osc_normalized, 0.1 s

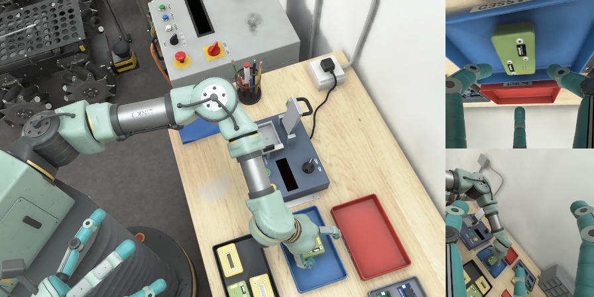R 399 89 1418, 29 95 -9, 95 -27 16, 142, tips 0 -82 147, 71 41 147, -71 41 147. L 632 349 967, 41 27 -87, -86 45 -26, 85, tips 0 51 147, 44 -25 147, -44 -25 147. Camera 632 74 1962, -30 36 -88, 87 47 -11

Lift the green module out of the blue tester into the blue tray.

[0.000, 0.000, 0.000, 0.000, 0.000, 0.000, -1.00, 0.000, 0.000, 0.000, 0.000, 0.000, 0.000, 0.000, 0.000, 0.000, -0.049, -0.032, 0.108, 0.000, 0.000, 0.000, -0.21, 0.000, 0.000, 0.000, 0.000, 0.000, 0.000, 0.000, 0.000, 0.000]
